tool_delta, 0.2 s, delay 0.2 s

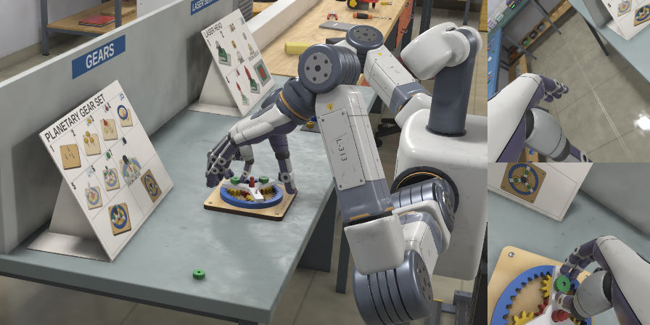R 19 767 1848, 0 100 0, -84 0 54, 24, tips 15 27 124, 24 66 125, 6 67 125, -10 40 64, -21 39 58. L 39 489 1157, 0 100 0, 96 0 -27, 96, tips 15 12 123, 21 -106 124, 4 -106 125, -13 -107 122, -28 -104 102. Camera 828, 2 37 93, 100 -5 0

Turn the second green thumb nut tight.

R500501507500501416499t500500500i500500500m500500500r500500502l500500502 L500500500
